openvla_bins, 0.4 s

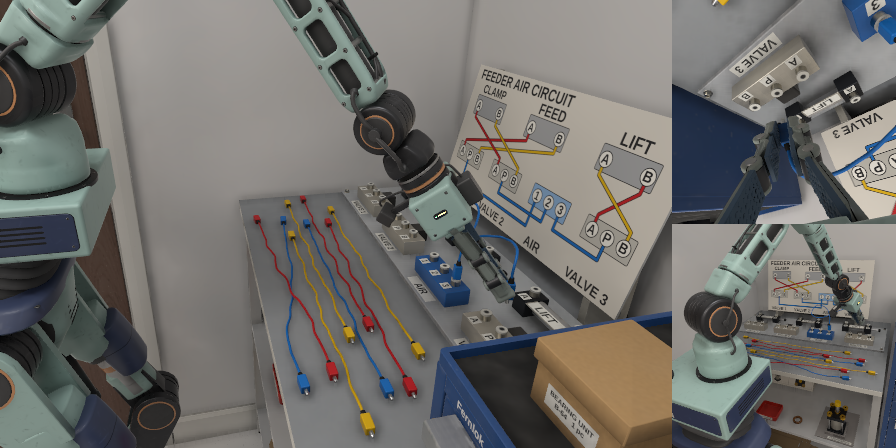R 229 84 715, 60 76 25, 17 -42 89, 12. Base. Camera 504, 2 -90 -43

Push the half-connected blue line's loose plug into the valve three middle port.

128 137 132 128 128 128 0 128 128 128
